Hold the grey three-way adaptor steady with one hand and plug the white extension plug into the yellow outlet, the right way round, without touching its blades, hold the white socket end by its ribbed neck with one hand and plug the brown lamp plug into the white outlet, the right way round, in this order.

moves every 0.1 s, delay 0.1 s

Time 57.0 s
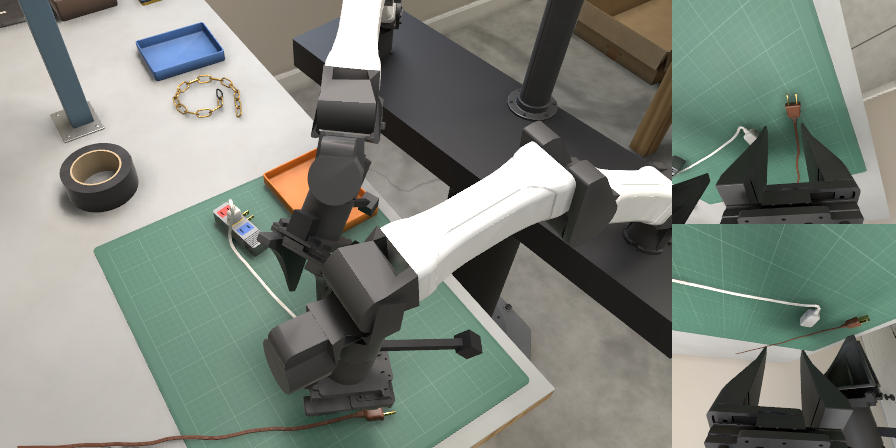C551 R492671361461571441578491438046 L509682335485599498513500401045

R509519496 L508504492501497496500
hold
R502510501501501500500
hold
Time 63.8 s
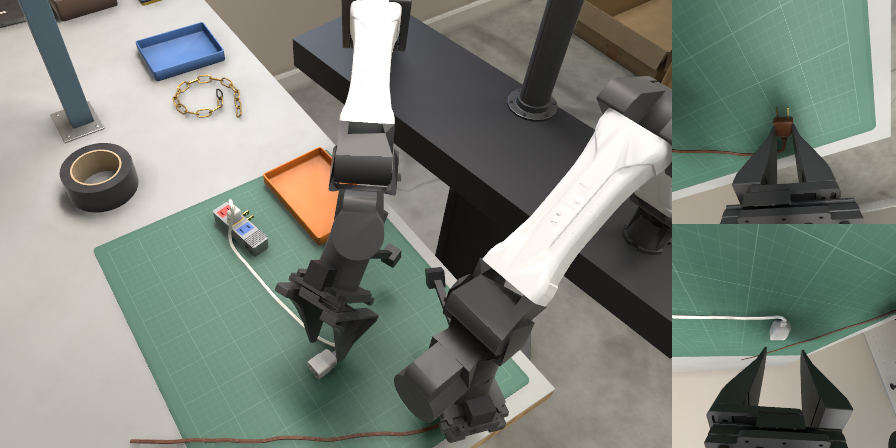C551 R500680347463568437573480435046 L535694339501599487597502523021

R503526505 L499496500507500503500
R503521503502502501500 L498493501514500504500
R502517501 L497493500519500504500
R502517501 L497496500522500505500
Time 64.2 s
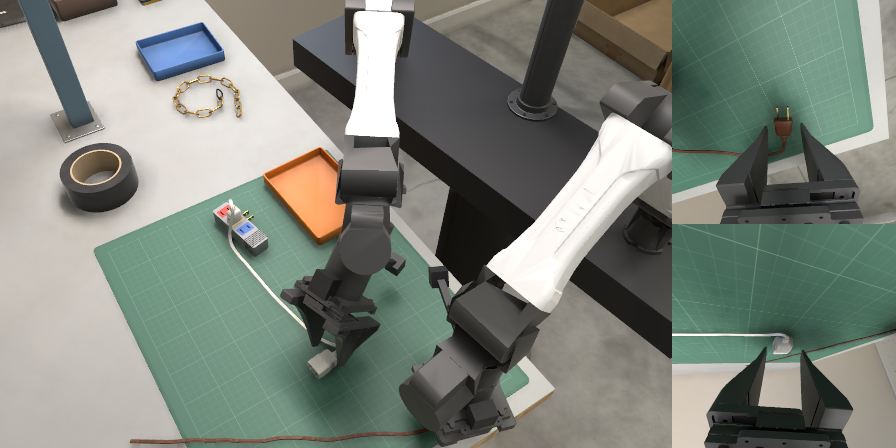C551 R500686348459569440571483432046 L535693340499600496597502523044

R502517502 L498500502524500505500
R501517503 L499502503525500505500
R501516503 L500502503525500505500
L500502502524500505500
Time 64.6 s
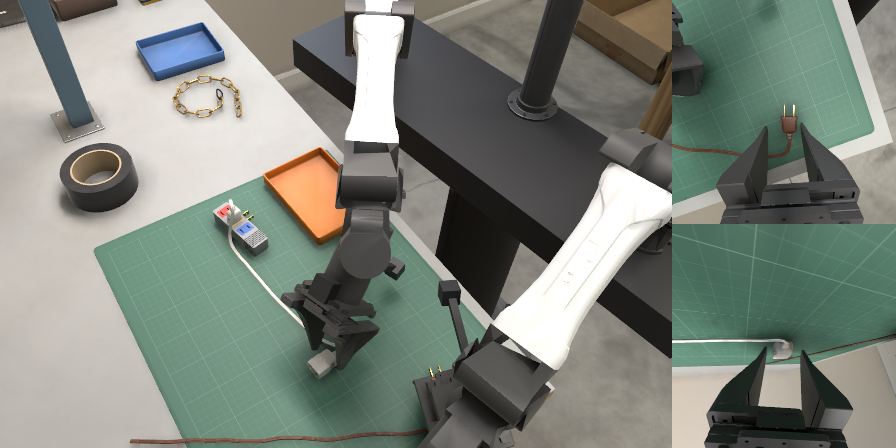C551 R500688348459568440571483432046 L534691341492596526597502524044

L500501501520500504500
L500501501514500503500
L501501501509500502500
hold
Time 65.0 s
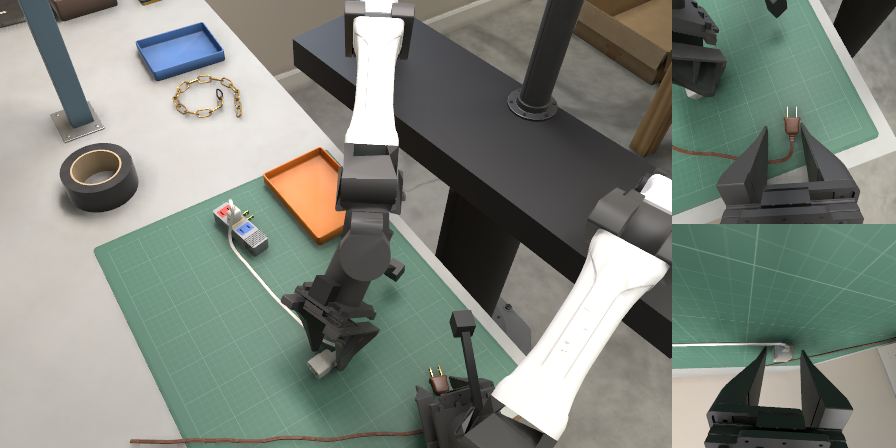C551 R500689348459568440571483432046 L534691341487587548597501524044

L501502501503500500500
hold
hold
R502511503502501500460 L503502502501504500500
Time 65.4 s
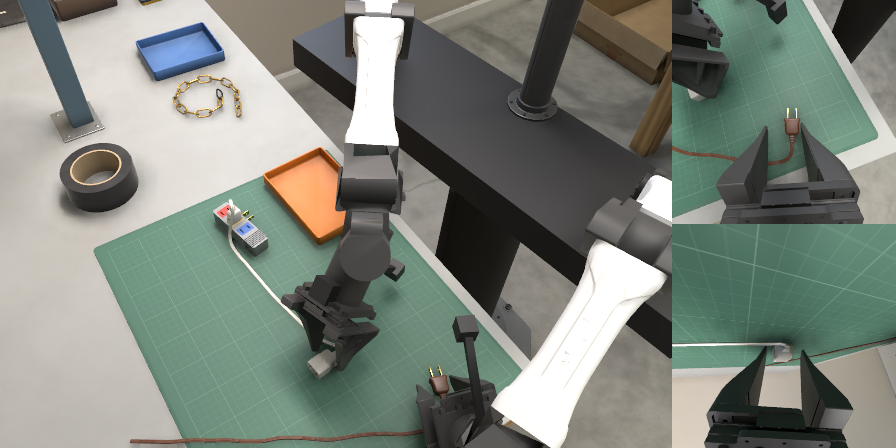C551 R500689348459568440571483432046 L534691341486584552597501524044

R502511503501501500460 L505502504501507499500
R501510502501500500463 L507504504501508499500
R501511503502500500500 L506506504501507499500
L505512505501505499500
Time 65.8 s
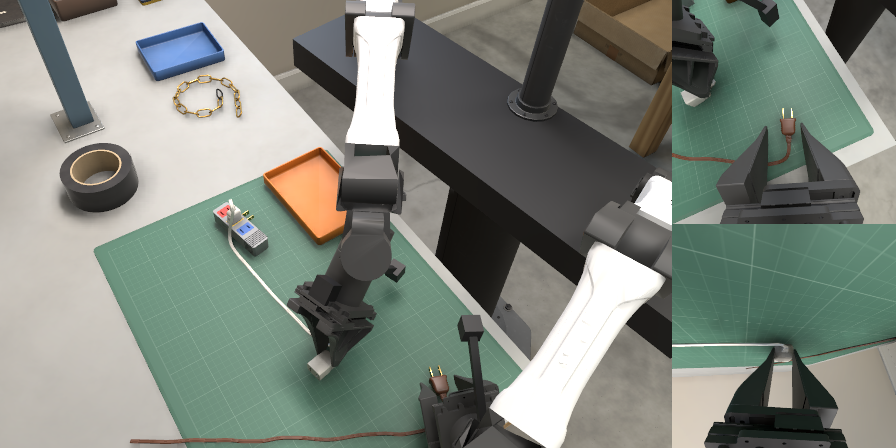C551 R500689348458568440570483431024 L535691342490584553598501517044

L503517504
L502518504
L502516504
L502513504
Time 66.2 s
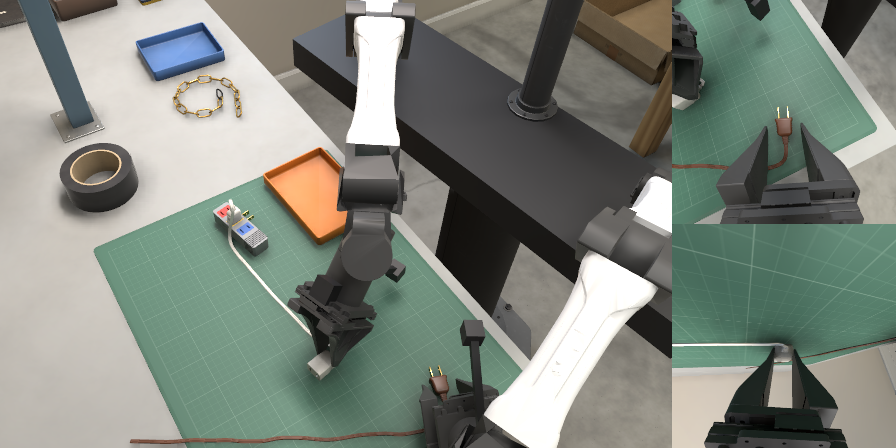C551 R500689348458568440570483431024 L536694343491584554599501514044

L502513504
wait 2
L502513504501501498460
L502513504501501498460
L503513503501501498463
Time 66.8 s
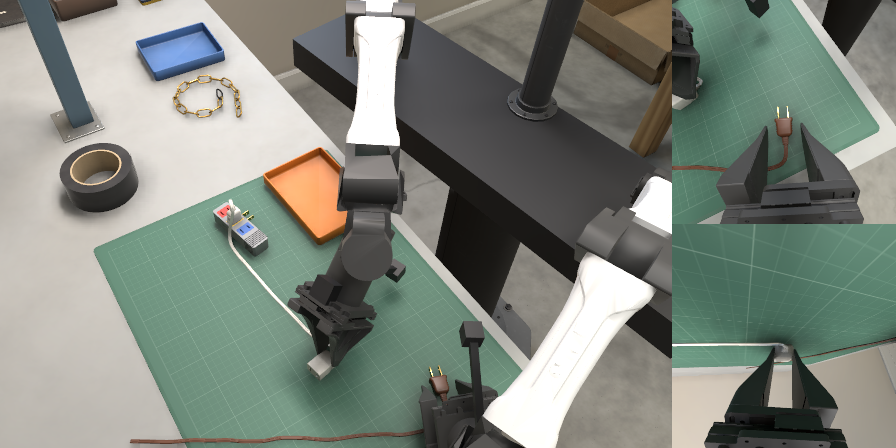C551 R500689348458568440570483431024 L536695343491584554599502514037

hold
hold
hold
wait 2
R502489502501499501500 L502493500500501499500
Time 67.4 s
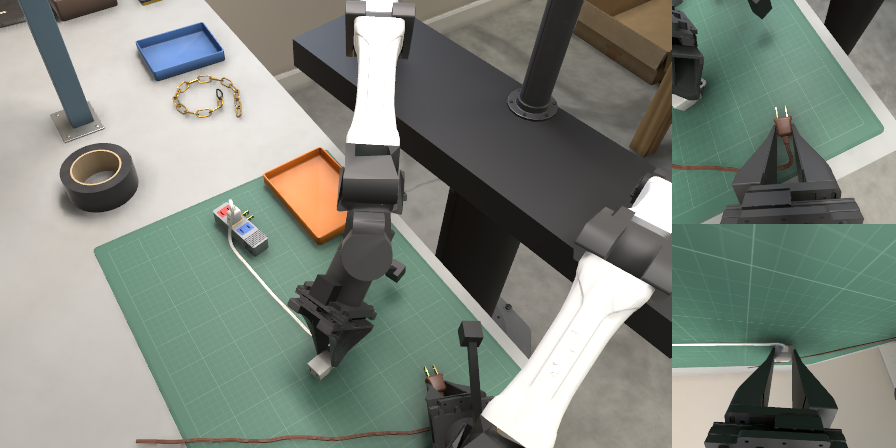C551 R500689348458568440570483431024 L535695343490584553599503514021

R504469503501498504500 L499475499499500502500
R508463513502493510500 L496469508496497508500
R513462522503487517500 L494470518492495515500
R516463529504484521500 L495471524491493519500
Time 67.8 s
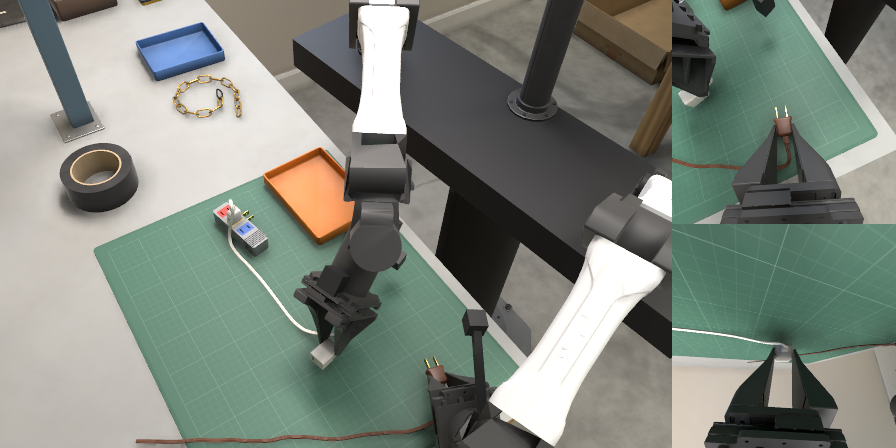C551 R502684352456568441575493435024 L535689345485584552598508516021

R516464529503484522500 L494472524492494521500
R514469530504485522500 L496475526493495521500
R513475533506485522500 L499478529495496520500
R513478535507485522500 L499479529496497520500
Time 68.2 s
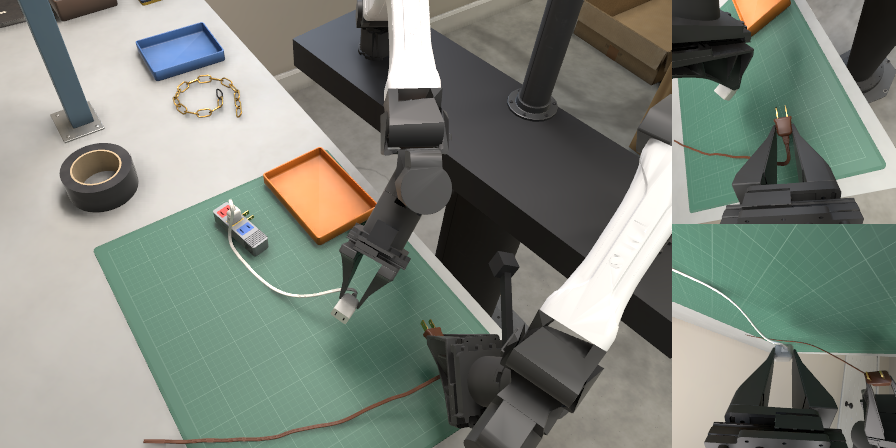C551 R507675363451560437585517451024 L533681352461582541592533521021

R514478537507486523500 L497477527497498521500
R514476536507487523500 L497475527497499522500
R515475535506487523500 L497474528497500522500
R515474535506487523500 L498475529498502522500
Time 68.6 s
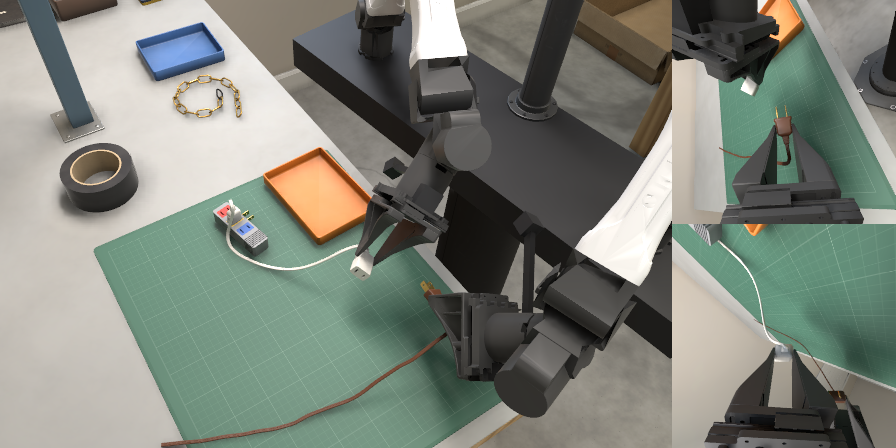C551 R513669377447553434583548472024 L533673362439571536579557522021

R515474536506487523500 L499476530499503522500
R515475535506488523500 L500476530499505522500
R515476535506489524500 L500475530499506522500
R515476536506489524500 L500475530499507521500
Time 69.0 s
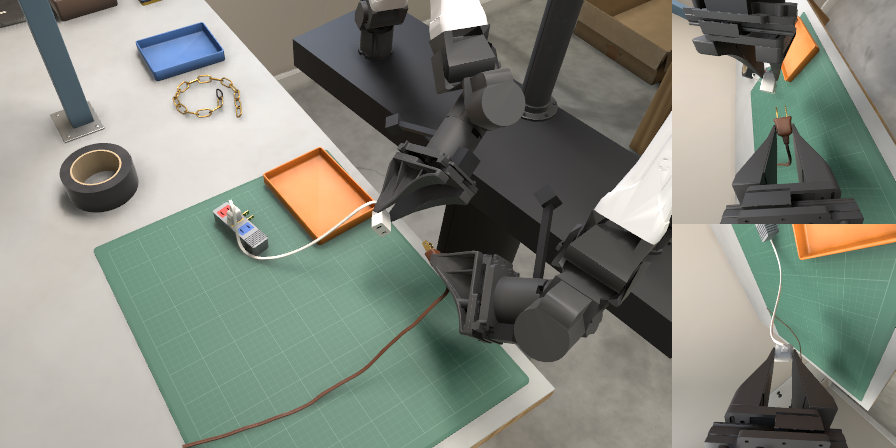C551 R520661392444543429565576494024 L532664374421550536558579517021

R515476537507490523500 L501475529499508520500
R513478533506492521500 L501477526499508518500
R511481526504493517500 L500481522499508515500
R507485520502495513500 L501485518500507511500
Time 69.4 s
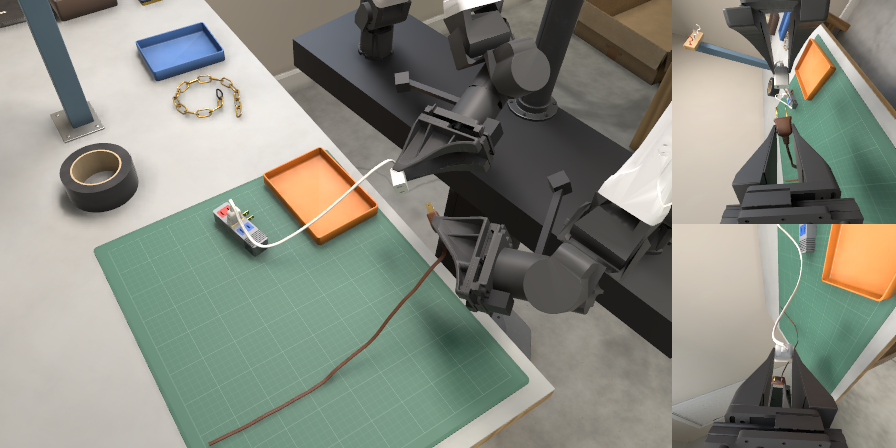C551 R525654405442534426540591510024 L531656384415530543538592511021

R505489514501497509500 L502488514500505508500
R503492508 L502492509
R502494505499499502500 L502496506500502503500
R501494503 L501497504
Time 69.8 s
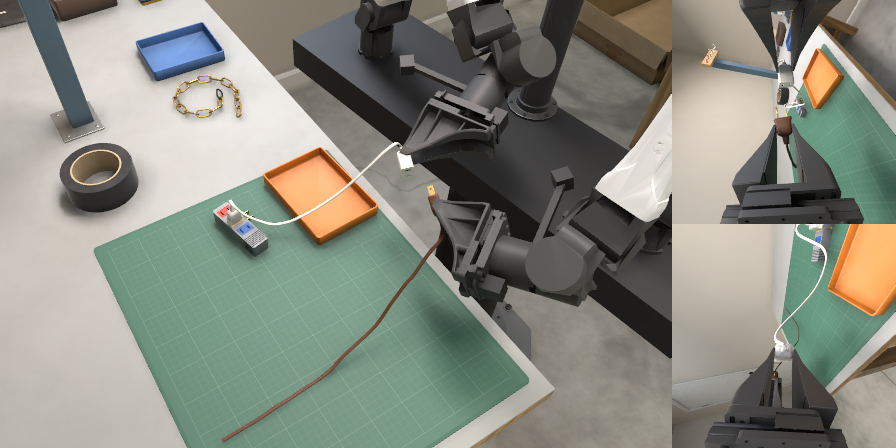C551 R527652410442531425530594515024 L531653387415523546531595510021

hold
hold
hold
hold
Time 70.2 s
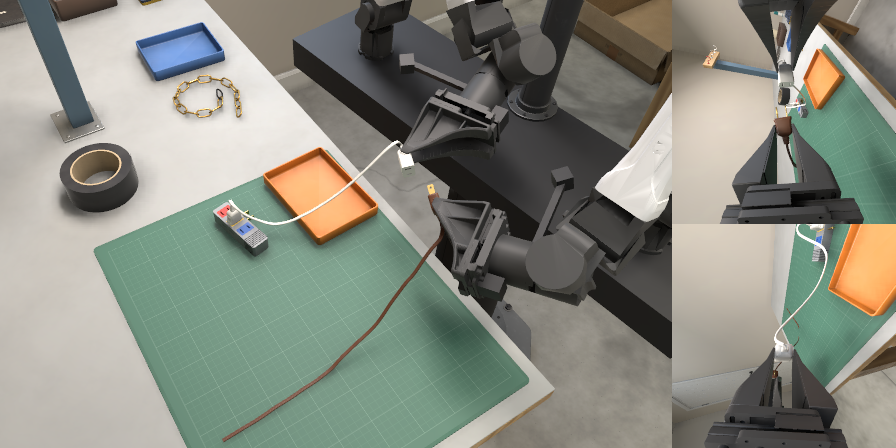C551 R527651410442530424530594515024 L531653388414523547530595509021

hold
hold
hold
hold
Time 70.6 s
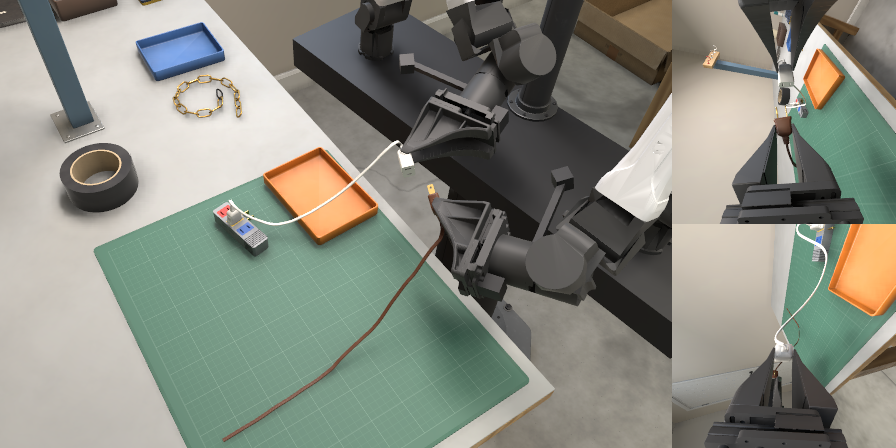C551 R527651410442530424530594515024 L531653388414523547530595509021

hold
hold
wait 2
R502494503498501500500 L500498506498502501500
R504492505497503498500 L498499509496502502500
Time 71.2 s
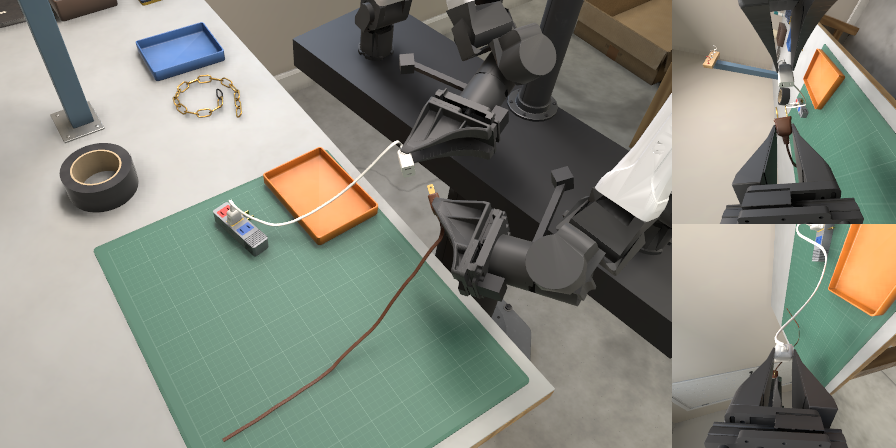C551 R527651410442530424530594515024 L531653388414523547530595509021

R506491506496504497500 L497498512495502502500
R506490506495504497500 L497498513495503503500
R506489506495504497500 L497498514495503503500
R506488506495504497500 L497498515494503503500
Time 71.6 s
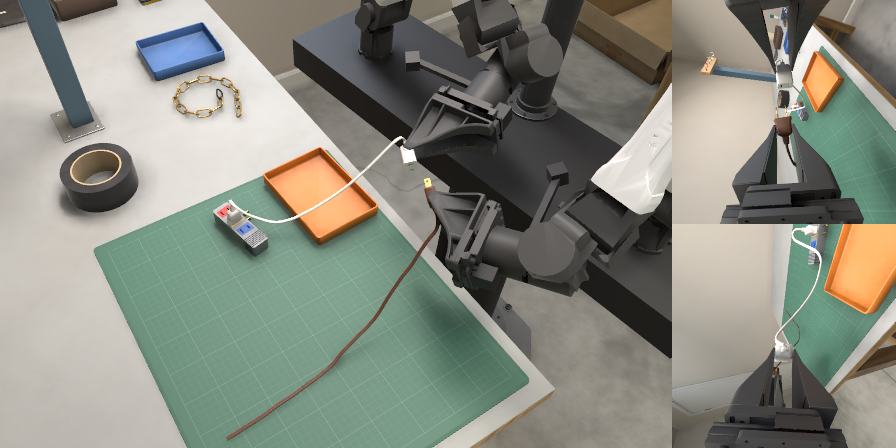C551 R529651412440530426532594512024 L530652391415524548529596504021

R507488506495504496500 L498499516494503503500
R507489507496504497500 L498500516494503504500
R506492507497504497500 L498501515495503503500
R506494506497504498500 L498499514495503503500
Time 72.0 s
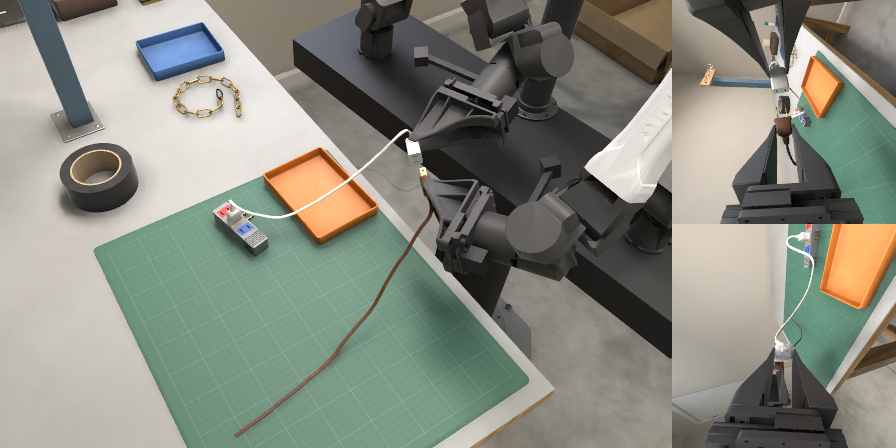C551 R531650415438531428536593508024 L529653397417524550526597496021

R505494505497503499500 L499499512496503502500
R504494503497503499500 L500499510497502502500
R503496502 L501500507498501501500
L501499505
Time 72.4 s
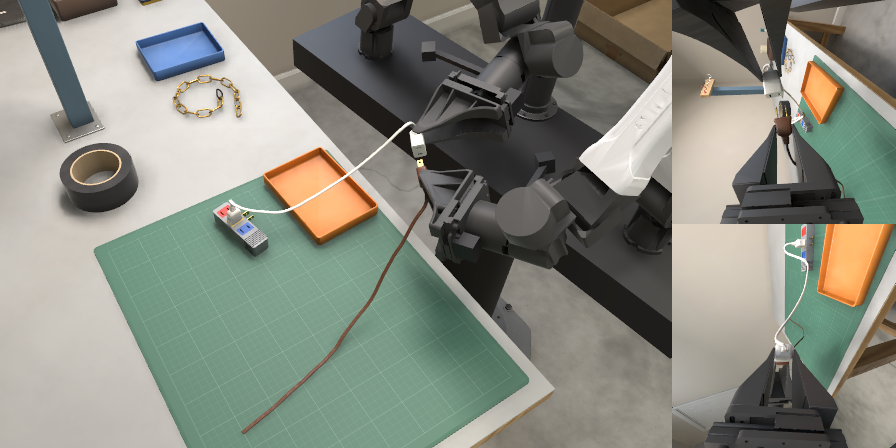C551 R532649417436531430539592505024 L528653401418525552524597491021

L501499503
hold
hold
hold
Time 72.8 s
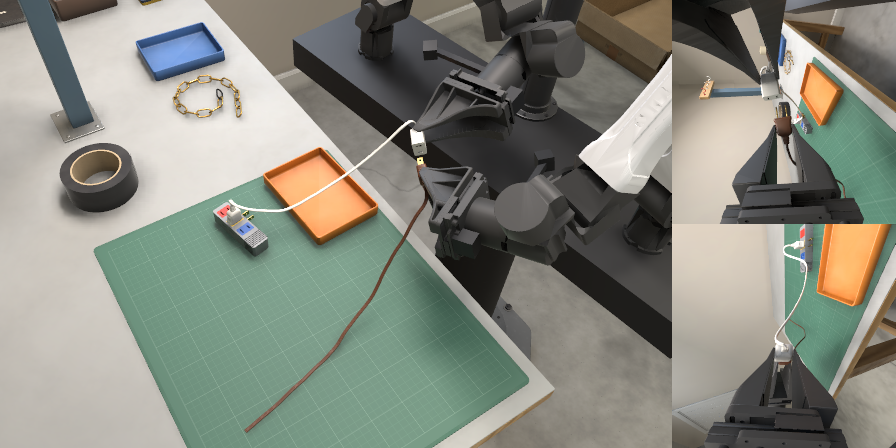C551 R532649418435531430540592504024 L528653402418525552524597491021

L501497504
L501496507500501500500
L501495508
L500495506
L500495505
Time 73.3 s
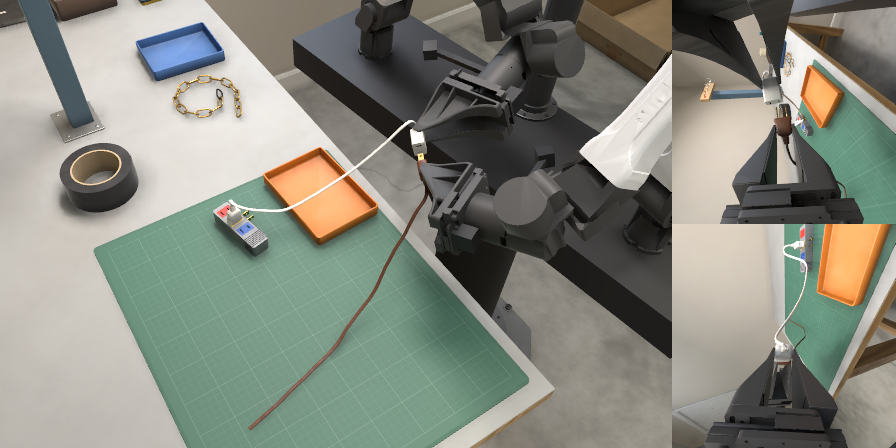C551 R532649418435531430540592504024 L529652404419525553524597491021

L500496504501500500500
hold
L501498502
hold
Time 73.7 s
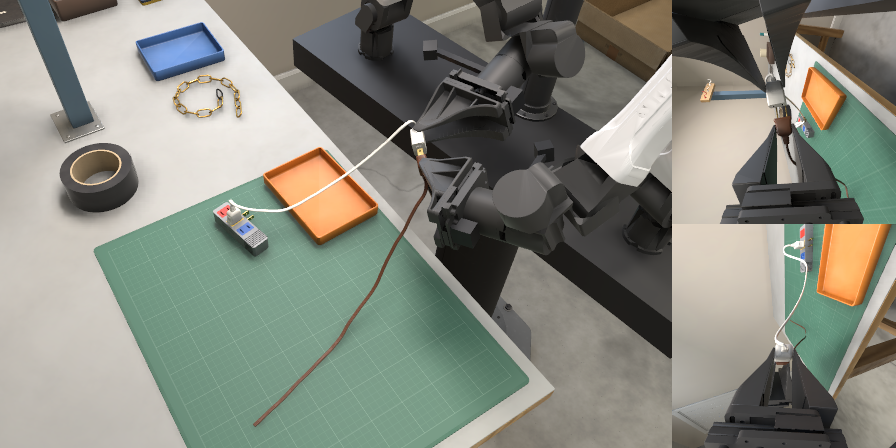C551 R532649418435531430540592504024 L528651406419525553524597491021

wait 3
L500498501500500501500
L499497501499500501500
L499496502499499502500
hold
L500496502
L500497502499500501500
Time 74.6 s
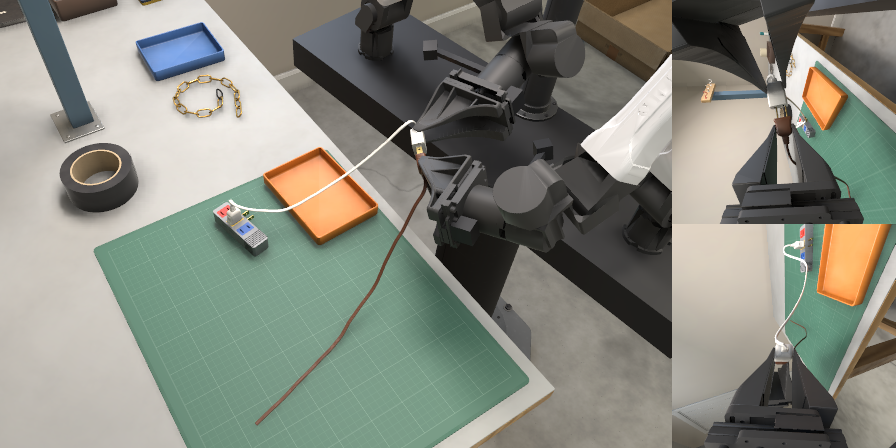C551 R532649418435531430540592504024 L528651406418525552523597491021

L500498503
L501499504
hold
hold
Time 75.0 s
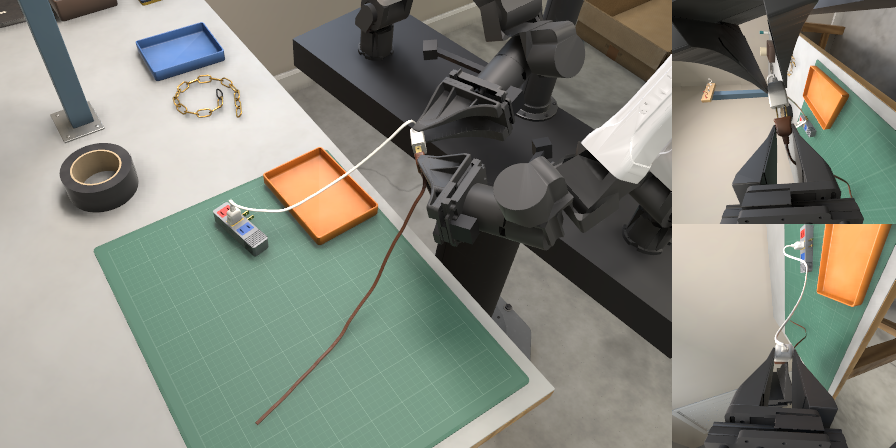C551 R532649418435531431539592504024 L528650406418525551523597490021

hold
R502499498 L502497504500502501500
R502500498499500499500 L504495505500503501500
R503500497 L505495508501504501500
R504501496499499498500 L505494511501505501500
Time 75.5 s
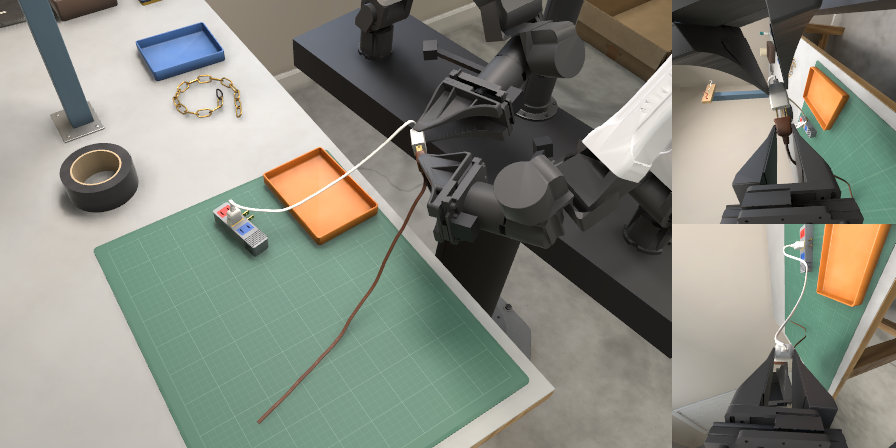C551 R532649418435531431540592504024 L528650407418525552523597490021

R504502495498499497500 L508493514502508502500
R505503493498499496500 L511492518503510502500
R506504493498499495500 L512492519
hold
L512493518
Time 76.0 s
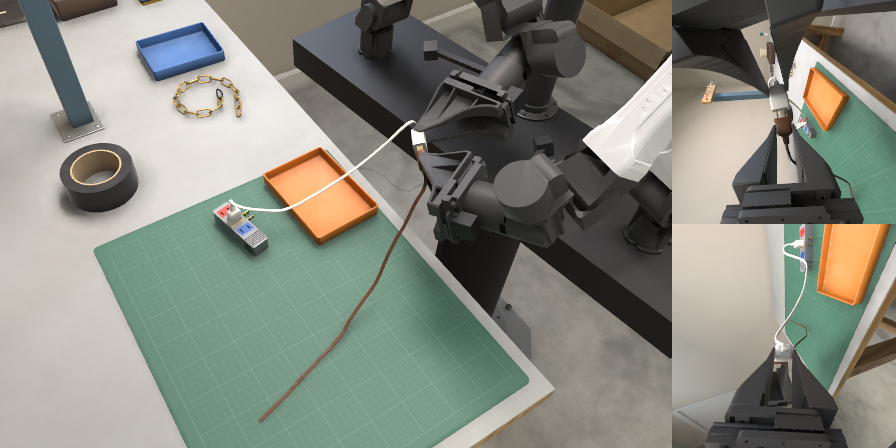C551 R532649417435531430540592503024 L528650407418524552523597490021

hold
R506503492 L513493519504511501500
R510499487494498492500 L519496527506516499500
R515495480490497488500 L526499537509521497500
R522491470485496482500 L537496550511528497500
R529486461480494476500 L549493563513537496500
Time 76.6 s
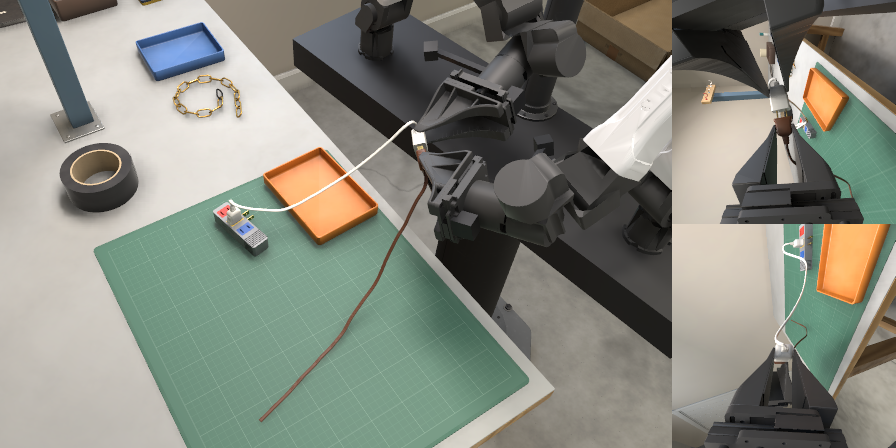C551 R532648417435531430540591503024 L528650408419524553523597491021

R536481453477493472500 L562491573516544495500
R543475444472491467500 L577489583518553494500
R550467435467488462500 L592486591521561494500
R554461431464487459500 L600482594523566493500
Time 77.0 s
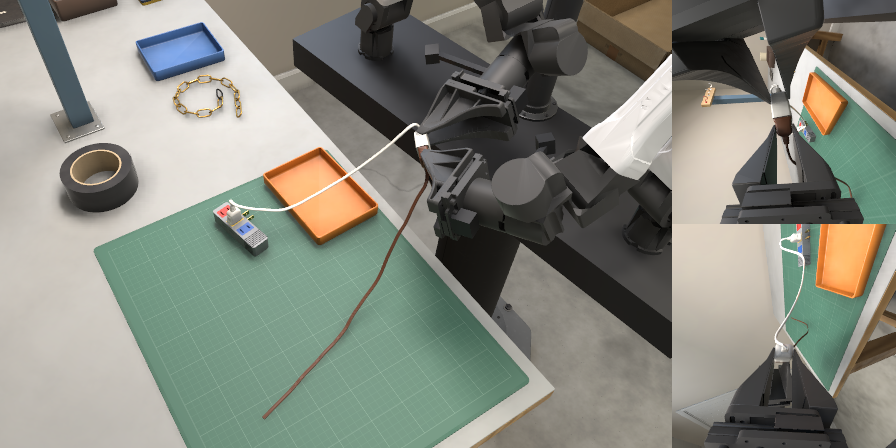C551 R533648415437531429544590500024 L530649411421523557523597493021

R547469439470489464500 L587486585519558495500
R500500500500500500500 L500500500500500500500
hold
hold
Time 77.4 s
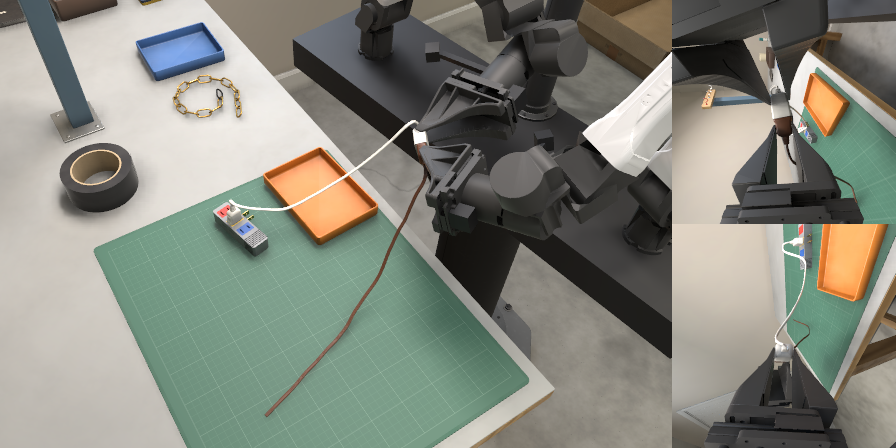C551 R532648417435529430541591500024 L527647411419522554521597493021

hold
hold
hold
hold
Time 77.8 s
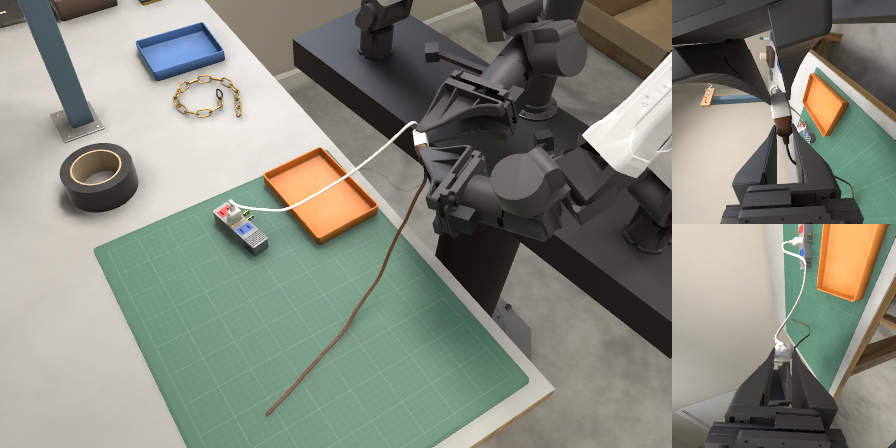C551 R533648417435530430541591502024 L528648410419523554523597492021

hold
hold
L505499507
R501499497498500498500 L503501502502502500500
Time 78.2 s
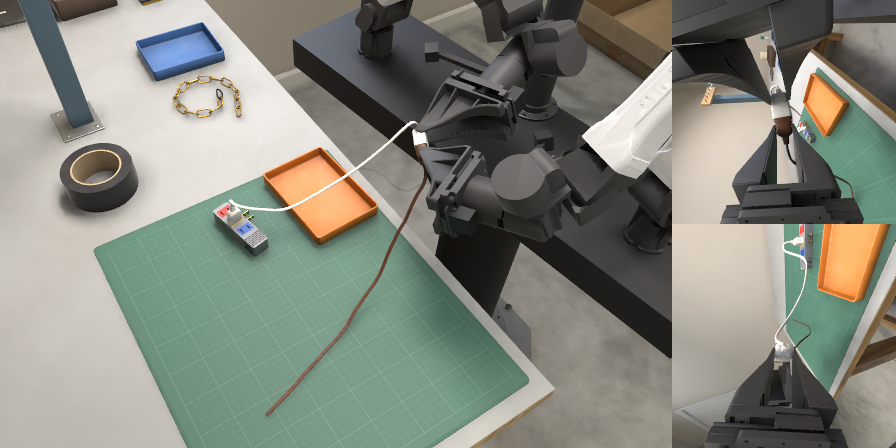C551 R533648417435530430541591502024 L529650410419525554524597492021

R499499500499500501500 L501504496499498499500
R496499503501500503500 L498505492498496499500
R494499504501501504500 L496505491498495500500
R498498499499500500500 L501503500500500500500
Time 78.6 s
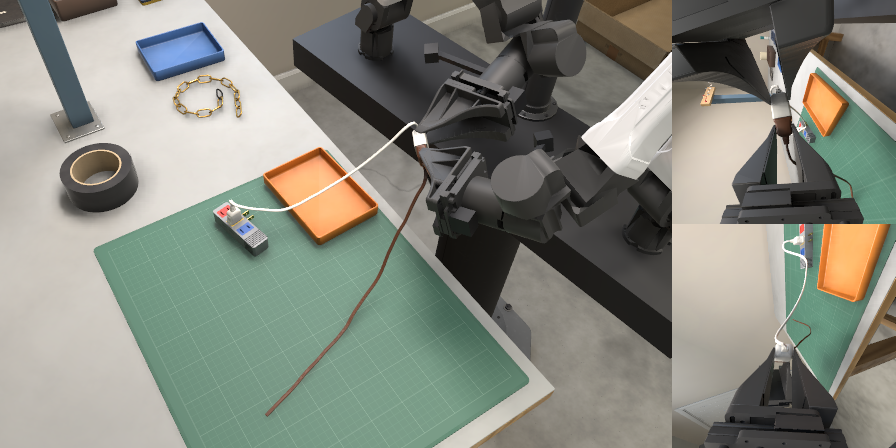C551 R533649417435530430540592502023 L529650409419525553525597491021

R502497494496499496500 L507502509502505499500
R503497493 L508503511502506499500
hold
R503498494496500496500
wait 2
L508504509502505498529
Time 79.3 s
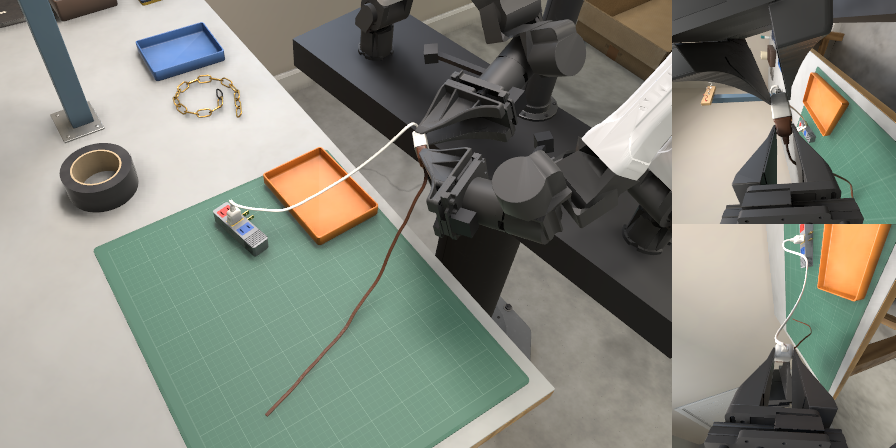C551 R532649416436530429541591502023 L529650409419524554524597492021

L509505508
L511504507
R502498496 L511502503
L516496496501502499500
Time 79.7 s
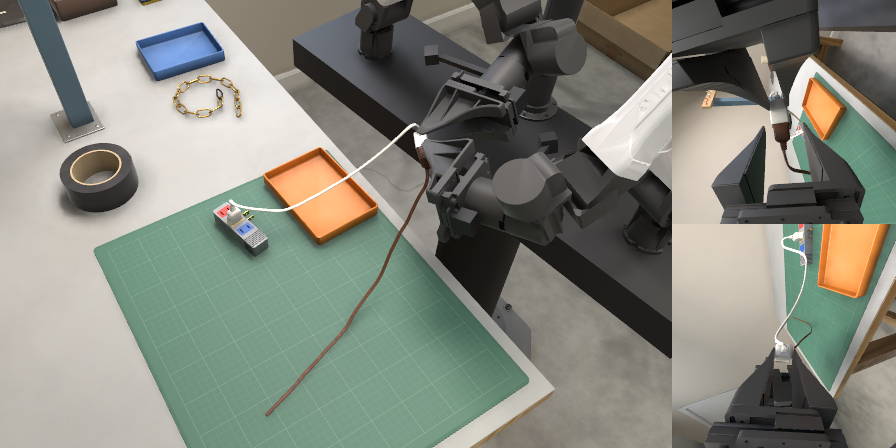C551 R533649416436530429542591500023 L530650410421524556525597492050

L521490489
L526485481500501501500
L528484480500501501500
L519487486
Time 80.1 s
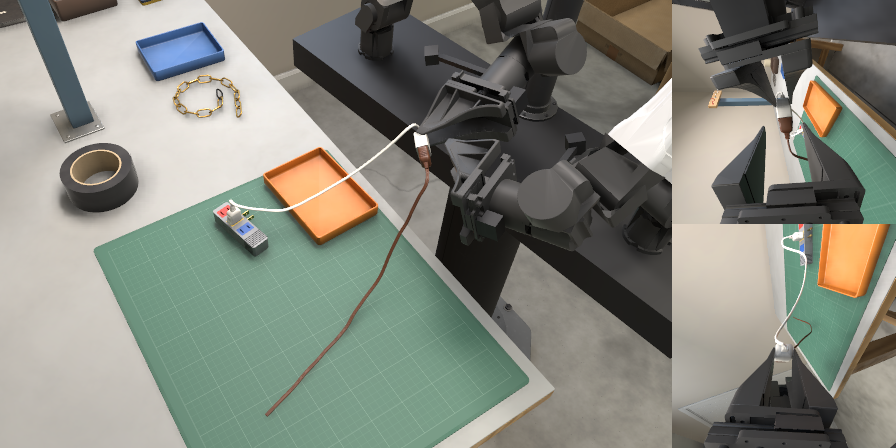C551 R533649416436530429542591500023 L537648406422525558525596493050

L508492494
L501495497
hold
hold
